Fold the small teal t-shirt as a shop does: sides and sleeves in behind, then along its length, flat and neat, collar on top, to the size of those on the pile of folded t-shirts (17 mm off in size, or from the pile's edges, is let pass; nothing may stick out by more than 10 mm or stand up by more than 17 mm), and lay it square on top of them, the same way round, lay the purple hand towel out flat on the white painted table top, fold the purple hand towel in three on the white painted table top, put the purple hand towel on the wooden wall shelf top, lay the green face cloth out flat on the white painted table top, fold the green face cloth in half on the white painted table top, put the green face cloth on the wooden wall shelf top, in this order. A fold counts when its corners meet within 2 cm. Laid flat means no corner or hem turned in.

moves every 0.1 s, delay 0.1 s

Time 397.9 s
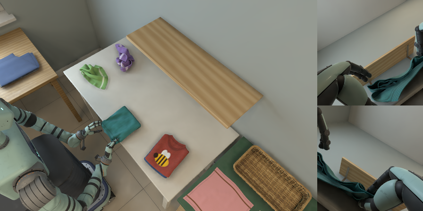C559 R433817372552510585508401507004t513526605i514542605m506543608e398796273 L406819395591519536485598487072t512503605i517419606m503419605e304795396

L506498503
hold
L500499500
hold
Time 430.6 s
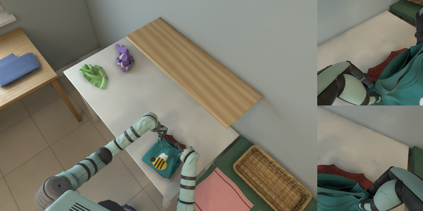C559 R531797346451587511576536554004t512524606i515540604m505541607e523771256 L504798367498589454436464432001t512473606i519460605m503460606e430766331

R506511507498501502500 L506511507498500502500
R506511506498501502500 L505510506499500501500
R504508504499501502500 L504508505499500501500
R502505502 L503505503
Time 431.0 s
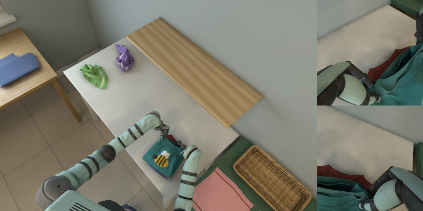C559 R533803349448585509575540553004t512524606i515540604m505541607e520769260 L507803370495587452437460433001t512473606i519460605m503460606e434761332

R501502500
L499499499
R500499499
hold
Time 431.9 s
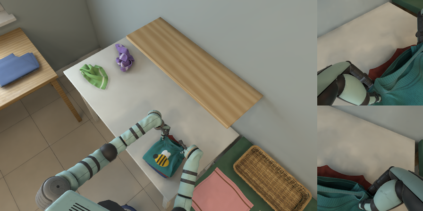C559 R534804349447584509575541552004t512524606i515540604m505541607e519768261 L508804371495587451438459433001t512473606i519460605m503460606e436759332

R502505501499501501500 L501505503499501501500
R502506501 L502505503
R502506501 L502504503
R501506501500501500500 L501504502
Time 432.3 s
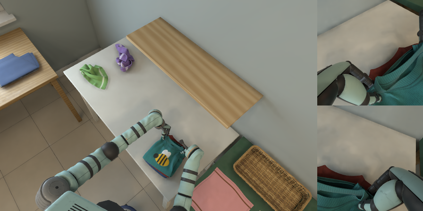C559 R535805350446584509575543551005t512523606i515540604m505541607e519766263 L508806372493587450437458435002t513474606i519459605m503461606e440754333

hold
R500505501
L500503500
hold
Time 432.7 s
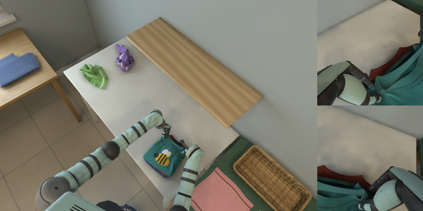C559 R535806350446583509575543550005t513523606i515540604m505541607e519766263 L508806373493587451437458435002t513474606i519459605m503461606e440754333

hold
R499504500500500499500t502525492 L500502500
R500504501500500498500t501519495i502496498m498497497 L501502500t501484495i498505498m501501498
R501504502501500498500t501507498i502506501m498508499 L502502501501501500500t500496498i500493501m500490500
R501504502501500498500t500499499i502517501m499515500 L502502502501501499500t499504499i499484501m499483501
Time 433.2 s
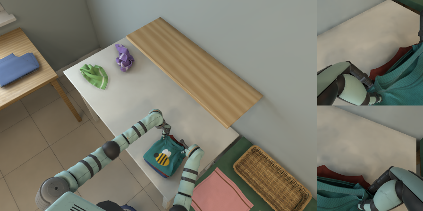C559 R535806351447584510575542551008t513523606i516544606m504542606e519766264 L509807373493587451437458435004t513474605i519457606m503458605e441752333

R501505502501500497500t500498499i502515500m500516499 L502502502501500499500t499505499i499483500m500484500
R501504502t499498499i502513499m500516500 L502501502502500499500t499506499i499485498m500484500
R501503501501500498500i501507499m500516501 Li499489498m500484501
Rm500515502 L500501500500500499500t500502500i499492499m501486502
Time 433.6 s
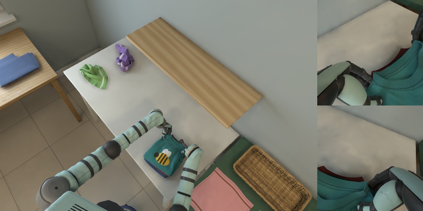C559 R536807352449585511576539552022t513520604i518557605m504552602e519766264 L510807375494588453436460434023t513480604i518442604m503447602e441752333

R500503500m499515503 L500501499500500499500t500499500i499494500m501487503
Lt500496500i500494501m500490503
Rt500502500i500503501m499509504 L500502499t501490498i500501501m500497502
Rt501507499i500498500m500505503 Lt501485496i500507500m500501501
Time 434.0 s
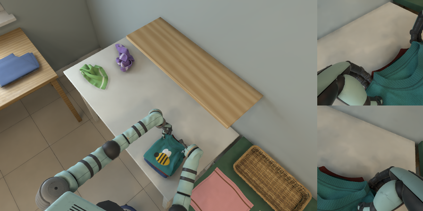C559 R536807352450586511577538552024t512520604i518560605m504555602e518766264 L510807375495588453436461434023t513476604i517439604m504444603e441752333

Rt501513497i500494499m500502502 Lt501485496i500509500m500502501
Rt502517495i499491498m500501502 Li500507499
Rt501514496 Lt500495499m500501501
Rt501510498i500498500 Lt500500501i501500500m499499502
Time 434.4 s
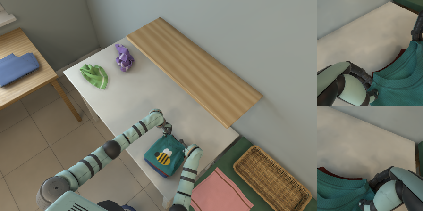C559 R536807352450586511577538552012t514528603i517552603m504553602e518766264 L510807375495588453436461434005t514464601i517446604m504448602e441752333

Rt500505499i500501500 Lt500503502i501499501
Rt499502500i500502501m500503502 Lt499504502i500498501
Rt499501500i500502501 Lt499504502m500498502
Rt499500500i500502501m500503503 Lm500498502
Ri500502501 Lt500503501
Rt499500500
Li500499501
Rt499500500
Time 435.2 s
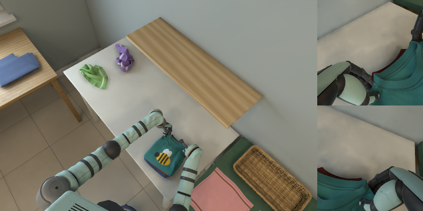C559 R537807352450586511577538552015t514526604i517556605m504552603e519766264 L510807375495588453436461434011t513470604i517445605m504449603e441752333

Lt500502501
Ri500501500
Rt499500501 Lm500498502
R499501498 L498499497
R499499498500500500500 L498498497500499499500
R499499499501501498500 L499497498501499498500t500499500i501500500m500499501
R500498499502501497500t499500500i500499500 L499497498503500497500
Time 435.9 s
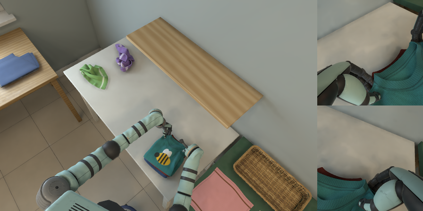C559 R537806352450586511577538552016t514527604i517557605m504553604e518766263 L510806375496588453436462433012t513471605i517444605m504449604e439755333

R501498501503501496500 L501497500504500496500
R503499504504501495500m499502501 L503497503504500496500
R505500506504500495500 L504498505504500496500
R505500506504500495500 L505498506505500495500
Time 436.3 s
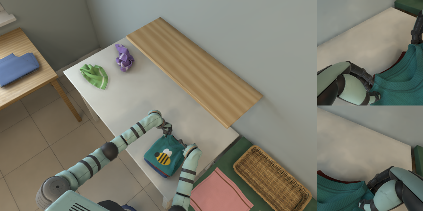C559 R538806354456588516580530552018t513525605i517556605m504554604e517767263 L511806376501591459434469431012t513470605i518444605m504448605e437757333

R505500505503501495500 L505498506505500495500
R505500505503501495500 L504498505504500496500t499506500i500502500m500498500
R505500505503501495500e502498502 L504499504503500497500t499509500i500498500m500494500
R504499505503501495500e503497501 L505498504503500497500m500495500
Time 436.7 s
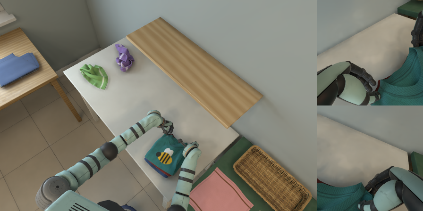C559 R540806357463591520582522553021t513522605i517556605m503555605e517767264 L513806379507593465432478430014t513472605i518445605m504447605e437758333

R505499505503500495500e501497502 L505498505504500496500t500505500
R505500505503500495500e499497503 L504498505504500496500
R504500505503501495500 L503498504504500496500
R505500505503501496500 L504497504504500497500
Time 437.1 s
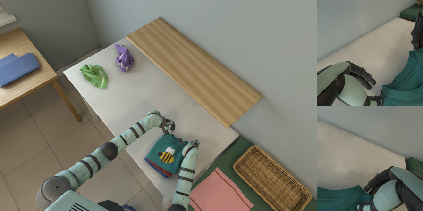C559 R543805360469592524583514553023t513521605i517556605m503555605e517766264 L516805382512595470431486429024t512479605i518442605m504443605e437758333

R505500505503501496500 L504498505503500497500
R504500505503501496500 L504498504503500497500
R503500504502500496500 L503498503503500497500
R502500502502500497500 L502499501
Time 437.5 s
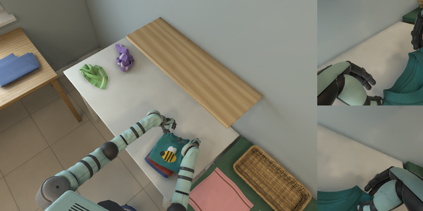C559 R545805362474592528585508553023t513521605i517556605m503555605e517765265 L518805385516595475431492428024t512479605i518442605m504443605e437757333

Re503499500
hold
L499498499
R500501499
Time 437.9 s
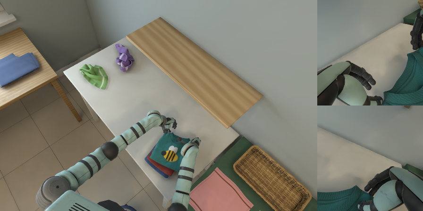C559 R545805363476593529585506553021t513522605i517556605m503555605e518765265 L518805385517595475430494428024t512479605i518442605m504443605e437757333

hold
hold
hold
hold
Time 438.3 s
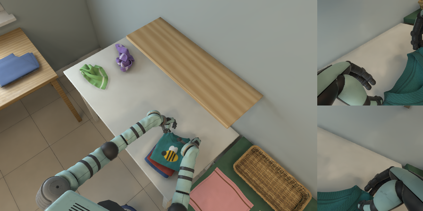C559 R545805363476593529585506553021t513523605i517556605m503555605e518765265 L518805385517595475431494428024t512479605i518442605m504443605e437757333

hold
R499500498
R498500496
R497501495
R496501494
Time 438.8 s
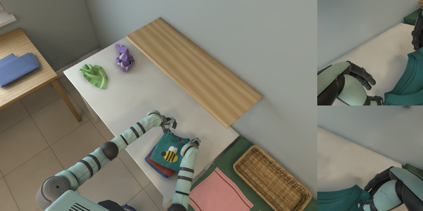C559 R544805362476593529585506553019t514525605i517556605m503555605e518767264 L518805385517595475431494428024t512479605i518442605m504443605e437757333

R496500493
R496500492
R495500492
R495500493
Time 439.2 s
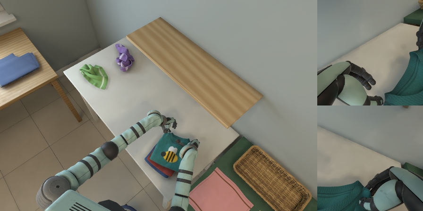C559 R543805360476593529585505553015t515529604i517556605m503556605e517770261 L518805385517595475431494428024t512479605i518442605m504443605e437757333

R496500494 L499498498
R497500495
hold
hold
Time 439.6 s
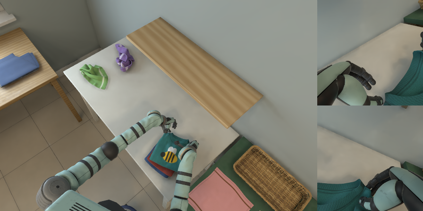C559 R542805358476592529585505553014t515530604i517556605m503556605e517771260 L518805385517595475431494428024t512479605i518442605m504443605e437757333

hold
R500500499t498496501i500501500m500501500 L499497499t500505500i500495500m500495500
R502500500t498489501i500506500m500507500 L500496499t500508500i500492500m500492500
R503500501t498481501i500512500m500513500 L500496499
R503500501t498480501i500513500m500513500 L500496499
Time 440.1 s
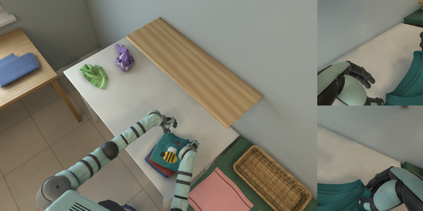C559 R543805359476593529585505553025t515524604i517562606m503562605e517770261 L519804385517595475431494428037t512485605i518436605m504436605e438756333

R502499501t497481500 L500495499
R501499502t497483499 L500495499
R501499502t497487499 L499495500
R502498501t497490499 L499496500
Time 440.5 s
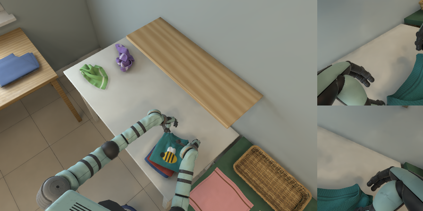C559 R544805360476593529585506553051t513507604i517571605m503570605e517769262 L519803386517595475431494428040t512487605i518434605m504435605e438755334

R502497501 L500496499
R502497502t498496500 L500496498
R503496502t499499500 L499496499
R503496501t499501500 L499496499
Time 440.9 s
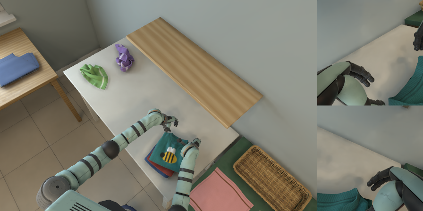C559 R545804362476593529585506553057t511501604i517571605m503570605e518767263 L519802386517595475431494428040t512487605i518434605m504435605e439754334

R503496501t500503500 L500496499
R502496501t500504500 L500496499
R501497500t501505500 L499496499
Rt501505501
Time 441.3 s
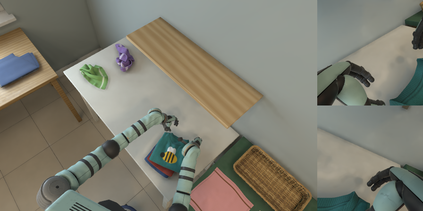C559 R546803363476593529585506553054t512504604i517571605m503570605e518765264 L520802387517595475431494428040t512487605i518434605m504435605e439753334

hold
hold
hold
hold
L498498497
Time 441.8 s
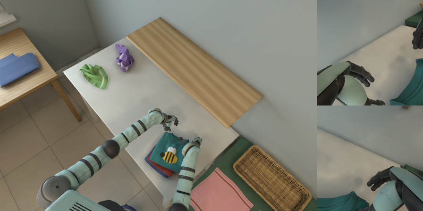C559 R546803363476593529585505553051t512507605i517571605m503570605e518765264 L520802387517595475431494428040t512487605i518434605m504435605e439753334

Rt501501500
hold
Rt501501499
hold
R499498498 L499497498
R499497498 L499496498
R499495499t500500501 L499495498
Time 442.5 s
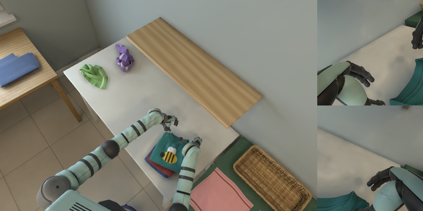C559 R546803363476593529585505553050t513508604i517571605m503570605e518765264 L520801387517595475430494428040t512487605i518434605m504435605e439754334

R499492499 L498494498
R499490498 L498493498
R500490498 L499492498
R500491498 L499492498
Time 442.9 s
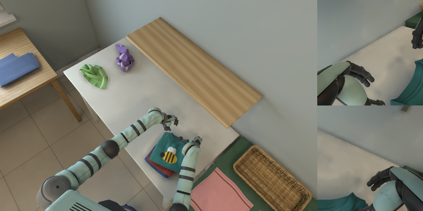C559 R546800363476593529585505553050t513508605i517571605m503570605e519765264 L519799387517595475431494428040t512487605i518434605m504435605e438754334

R499492499 L499493498
R499493499 L499495498
L499496498
hold
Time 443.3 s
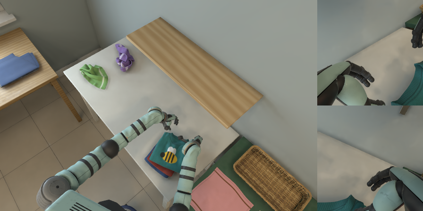C559 R546798363476593529585506553050t513508605i517571605m503570605e519765264 L520798387517595475431494428040t512487605i518434605m504435605e438754334

hold
R497496495501499498500 L494496493502499498500
R493493490502498496500 L488494487503499497500
R488491484503497495500 L481492481504499496500
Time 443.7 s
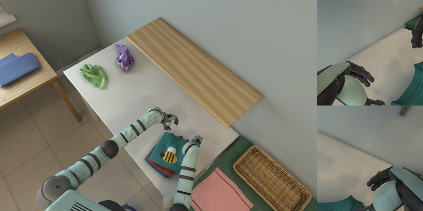C559 R545797362477593530584503554050t513508605i517571605m503570605e519768262 L518797385519596477431496428040t512487605i518434605m504435605e433760334

R484489480505496494500 L477491476505499495500
R482489477506496493500e500523475 L476490473506499494500
R482491476505496492500e508519472 L476489472506498494500
R482493475505495492500e515515470 L477489472505498495500
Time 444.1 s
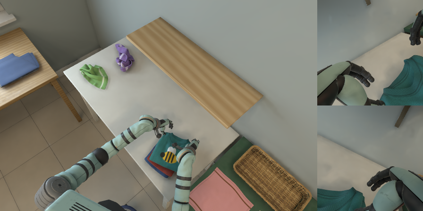C559 R539793353485592536581490558050t513508605i517571605m503570605e520778251 L509793375527595486433508426040t512487605i518434605m504435605e418776327

R482495473506494492500e519512468 L477490474505499495500
R481497472506494492500e516511467 L478489475505499495500
R481498470506494492500e507513467 L478489475504499496500
R481498469506494492500 L478489476504499496500
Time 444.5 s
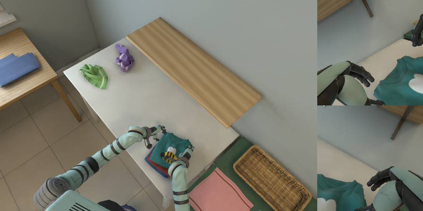C559 R531791342494590543574474563050t513508605i517571605m503570605e526784236 L499789364534594495436519426040t512487605i518434605m504435605e407784320

R481498468506494492500 L479489477504499496500
R482499468506494491500 L481489478504499497500
R484499469506495492500 L483489479504500497500
R487499474505496494500 L486491483503500497500
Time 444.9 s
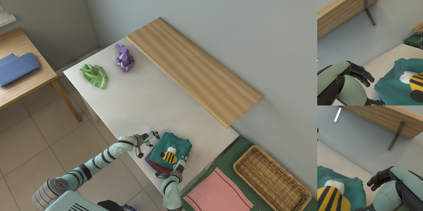C559 R523791328502586552564459565050t513508605i517571605m503570605e524790220 L491784355539592502439528426040t512487605i518434605m504435605e399789313

R490500481503497496500 L490493489502499498500
R495500490502498498500e496504489 L495496494
hold
hold
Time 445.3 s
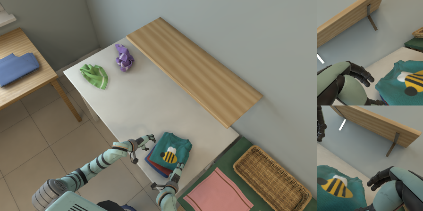C559 R520791321504583556559453566050t513508605i517571605m503570605e523792214 L487782351542591505440531426040t512487605i518434605m504435605e397791311

hold
hold
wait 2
R499499499 L500499500
hold
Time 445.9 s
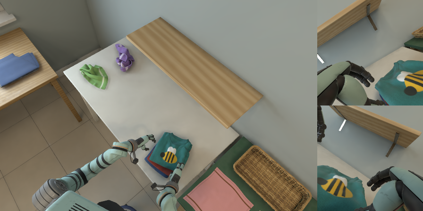C559 R520791322504583556559453566050t513508605i517571605m503570605e523791214 L487782351542591504440531426040t512487605i518434605m504435605e397791311

hold
hold
R503501498502498498500t500495500i500505500m500505500
R506504496505496496500
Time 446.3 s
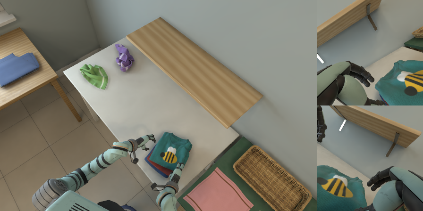C559 R520791321504582557558452566051t513508605i517572605m503571605e523791213 L487782351542591504440531426040t512487605i518434605m504435605e397791311

R509507495507495495500
R510509495509493495500
R509512495511492494500
R508513497512492493500
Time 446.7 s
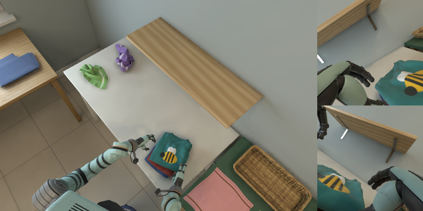C559 R525795320504574567547439564059t513504605i517575605m503575605e524791204 L487782351542591504440531426040t512487605i518434605m504435605e397791311

R507513499512492493500
R505513501512492493500
R504514502512492493500
R502514503511493494500
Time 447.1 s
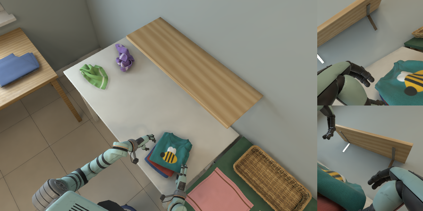C559 R528801321503560580532424556059t513504605i517575605m503575605e516794200 L487782351542591504440531426040t512487605i518434605m504435605e397791311

R500512503508495495500
R499508502506496496500
R499503500
R500500500
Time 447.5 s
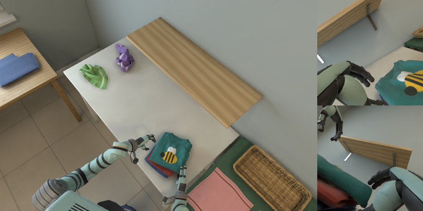C559 R528806322500552585525417551059t513504605i517575605m503575605e506797203 L487782351542591504440531426040t512487605i518434605m504435605e397791311

R500498500501500500500
hold
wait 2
R499499499
R500499500
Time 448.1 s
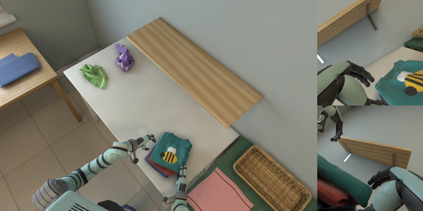C559 R528806322500552586525417550059t513504605i517575605m503575605e505797203 L487782351542591504440531426040t512487605i518434605m504435605e397791311

R500498502
R501498505501500499500
R502498507502500499500
R502498508502500499500
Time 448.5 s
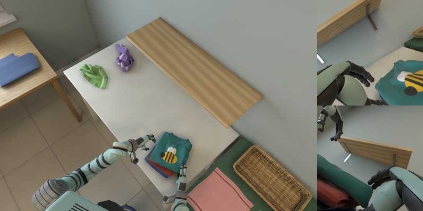C559 R528806324501551586524416549059t513504605i517575605m503575605e504797206 L487782351542591504440531426040t512487605i518434605m504435605e397791311

R503498509502500499500
R500500500500500500500
hold
R501501499499500501500
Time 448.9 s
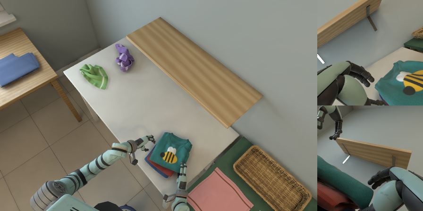C559 R528805325501549587523415548059t513504605i517575605m503575605e503797208 L487782350542591505440532427040t512487605i518434605m504435605e397791311

hold
hold
R500497500
R499494499
